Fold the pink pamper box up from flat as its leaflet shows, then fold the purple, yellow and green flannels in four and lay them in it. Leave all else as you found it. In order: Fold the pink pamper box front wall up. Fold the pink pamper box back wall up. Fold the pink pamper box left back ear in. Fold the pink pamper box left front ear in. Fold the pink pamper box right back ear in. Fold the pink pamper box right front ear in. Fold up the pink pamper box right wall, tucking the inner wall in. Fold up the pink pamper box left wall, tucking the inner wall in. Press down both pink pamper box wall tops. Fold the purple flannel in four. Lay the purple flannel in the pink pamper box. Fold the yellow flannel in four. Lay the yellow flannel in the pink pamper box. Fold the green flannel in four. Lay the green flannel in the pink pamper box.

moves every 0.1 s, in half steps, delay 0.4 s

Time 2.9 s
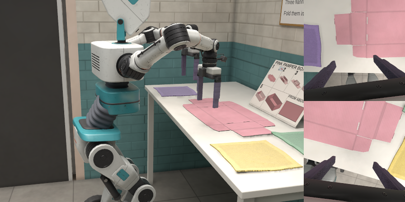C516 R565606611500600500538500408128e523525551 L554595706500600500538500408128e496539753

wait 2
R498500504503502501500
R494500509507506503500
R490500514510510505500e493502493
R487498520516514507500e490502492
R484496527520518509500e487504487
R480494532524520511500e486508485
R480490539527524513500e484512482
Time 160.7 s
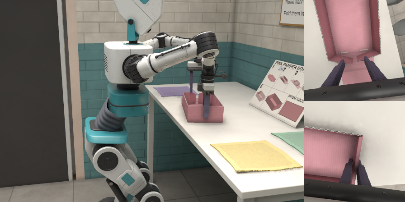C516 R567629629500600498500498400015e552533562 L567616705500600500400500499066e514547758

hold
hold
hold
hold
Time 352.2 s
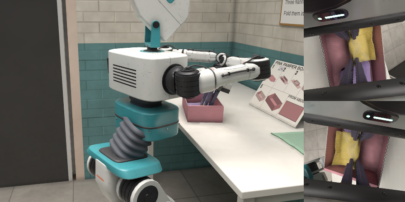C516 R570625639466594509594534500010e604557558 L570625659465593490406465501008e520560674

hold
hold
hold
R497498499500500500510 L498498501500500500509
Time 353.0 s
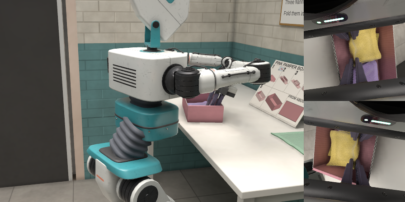C516 R574628639466594508594534500010e604559558 L575628660466594491406466500008e523561670

R498476501500498493500e496474505 L497478499499500491500
R503464501501500490500e496464500 L504464500500500488500
R506452499499500487500 L507450500499500487500
R507440496498500482500 L505440504499500484500
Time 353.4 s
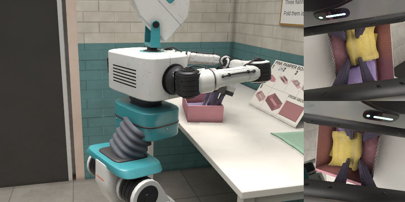C516 R573626639469595509595531499030e604557558 L573626660469595491405469500030e519560674

R501432494501500478500 L503432508499500479500e461460532
R495426492501500478500 L495426510501500478500e451458535
R489424490499500479500 L488424515501500478500e447462536
R484430486499500479500 L487432520499500479500
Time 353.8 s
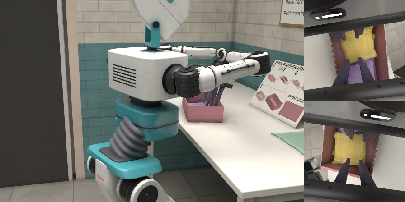C516 R574616638479597509598521500030e602548559 L574616660479597491402479500030e514554679

R484444482498500482500 L487444520498500482500
R491470486498500489500 L491468513
hold
R503500501
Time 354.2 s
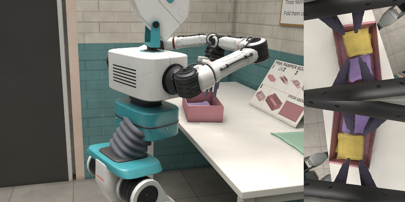C516 R572601636493599509600507500030e600538558 L572601663494600492400494500030e506547685

hold
hold
L500500500
B500500496
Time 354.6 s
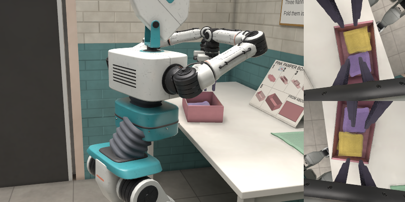C516 R571596634501600509600499499030e597531558 L571596665500600491400500500030e499545689

B500500486
B500500471
R501500497 L502500499 B500500456
L503500498 B500500445
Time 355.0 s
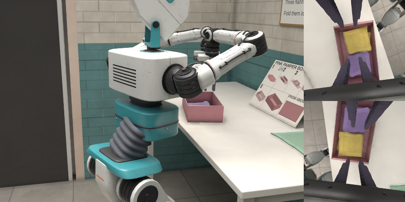C516 R571596634500600508600500499030e597532558 L571596665500600491400500500030e500545689

B500500437
R502500499 B500500431
L499500498 B500500430
B500500432
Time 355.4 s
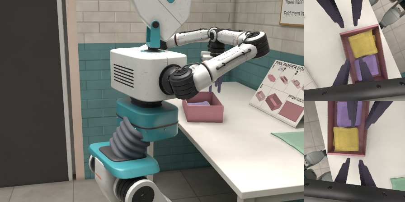C516 R578596623501600508599500487030e595532544 L583596653499600491401500513030e515545686

B500500438
B500500447
R498500501 B500500459
L499500503 B500500473
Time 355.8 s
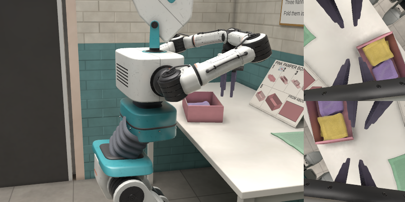C516 R588596601503600508594500466030e587532521 L598596631497600492406499534030e539545677

R499500503 B500500488
L500500504
R499500503
hold
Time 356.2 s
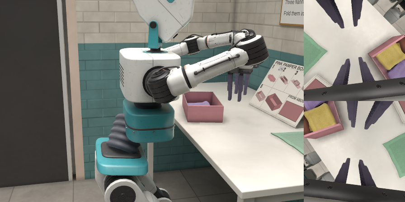C516 R591596588504600508589500454030e580532508 L605596615496600493411499546030e553545669

hold
R522508482498490497497 L514510489501490494497
R545518462496482490493 L528518477501480490493
R558526449495480489500 L536524470500478488500
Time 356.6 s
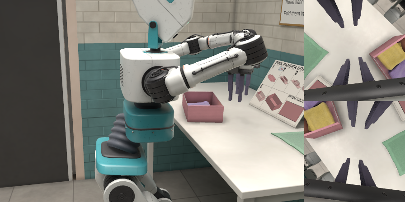C516 R591596588504600507589500454030e579532508 L606596615496600493411500546030e553545669

R565528445495478489489 L539526468501478487489
R570530442495478489500 L541530467501478487500
R574530437495478489496e497518454 L543532463500478488496
R576532433495480489500e495518454 L547532461500478488500
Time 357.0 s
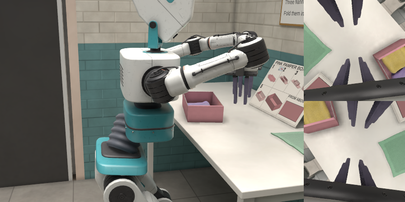C516 R598598582508599506592495462030e580533505 L610598612501600493407504538023e554545667

R580532431495480489497e495524454 L548532460501478487497
R581534430495478489500e495526458 L548534460501478487500
R581532433494478487497e495522465 L548532460501478487497
R577532435494480487500 L548530463500478486500
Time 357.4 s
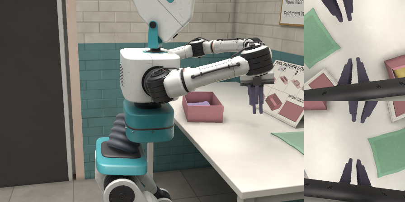C516 R616606568516599505597485480015e580539493 L621606603512599495403513519015e559548659

R574530437497480488500 L544530465500478486500
R572528441497478488500 L541530467501478487500
R567526446494478487493 L539526468501478487493
R559524451494480487500 L536522470500478488500
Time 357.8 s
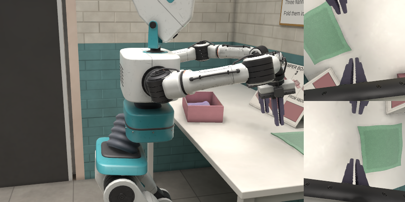C516 R631612554523597504597478495008e579544487 L630612596521598499402521505007e562550651

R550518459495482489500 L530520476500480488500
R529510475499488494500 L518510487501488490500
L505502497
R499500503499500498500
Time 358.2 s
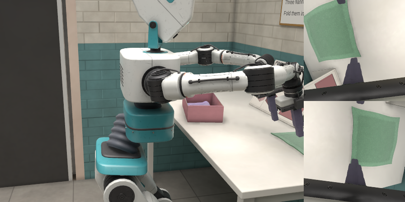C516 R649619541531595506594468513000e578551480 L640619588530595505406531486000e565555636

R499500503
R500500500
R500504500 L500504500
R503524498e502502503 L504524500e501506494
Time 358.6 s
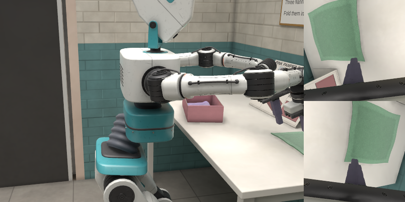C516 R652621537533594507592466519000e578552479 L642621586534594507408535481000e565555634

R508546497 L506546499
R506552499 L506554499
R501546502 L503548501
R501534502 L500534500
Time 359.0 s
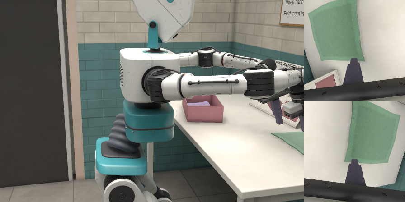C516 R652622538534594507592466519000e578552479 L643621586534594507408535481000e565556634

R500522500 L500522500500500500500
hold
R499504498
R500504500 L500504500
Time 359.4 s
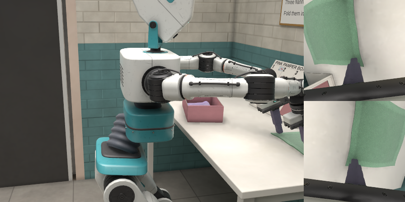C516 R653632537533594506592466519000e579556480 L643632586534594507408534481000e566561632

hold
R497504499 L497504499
R483504496 L483504496
R467504492 L465504494
R453502489 L451504490
R445504487 L446504489e499484524
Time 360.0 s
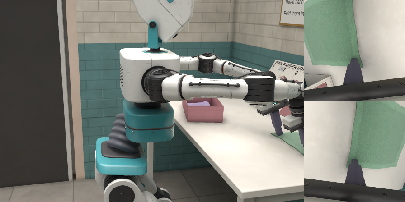C516 R653634537534594507592465518000e579557480 L644634586534594507408535481000e566562632

R438504484e477492463 L438504487
R434504485e473488460 L432504486
R429504485 L429504485
R427504485 L428504486
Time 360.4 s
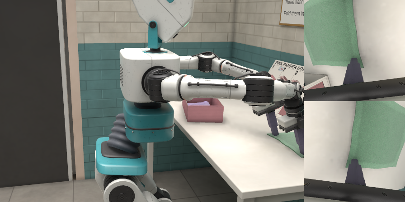C516 R646634536534594507592465518000e575557473 L636634585535594507408535481000e565560638

R426504483 L425504486
R426504483 L427504485
R429504485 L428504486
R432504486 L430504487
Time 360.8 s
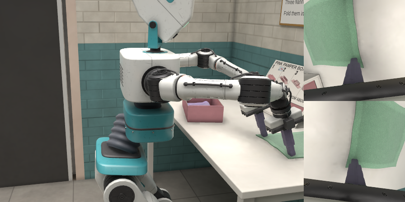C516 R633634533535594507592465518000e571555466 L623634582535594507408535481000e565557642

R437504486e471498473 L436504488e499490498
R441504485 L440504488
R448504488 L449504490
R459504491 L459504491
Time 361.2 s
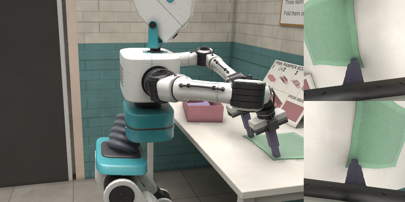C516 R618634529535594507592465518000e564556458 L608634578535594507408535481000e564556644

R476504496 L475504494
hold
R497504499
hold
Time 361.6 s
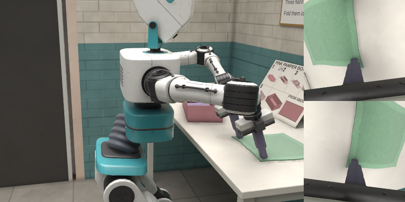C516 R604634526534594507592465518000e557556451 L594634575535594507408535481000e564554643

R499500498 L498502501
R499490498499500506500 L497490499499500506500
R502474499499500510520 L500474500499500510520
R513458501499500513500 L512458504499500513500
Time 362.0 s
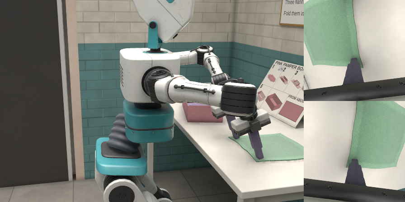C516 R602634526534594507592465518000e557557451 L593634575534594507408535481000e564554643

R525450503496500517540 L524448508496500517540
R546452506496500519500 L543452513496500519500
R562460508495500522529e545468549 L560462517497500521540
R571476507495500522500 L571478515495500522522
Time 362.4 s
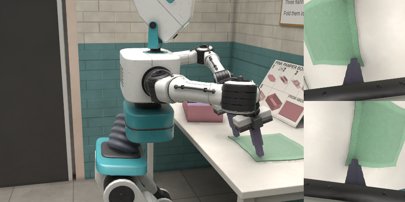C516 R603630526529595506594470519000e557555452 L593630575529595506406530481000e564553644

R575490507497500521500 L573492515495500522500
R568508507497500518500 L566506515497500518500
R555516505498500515500 L554514511498500515500
R530512502498500508500 L530512507498500508500
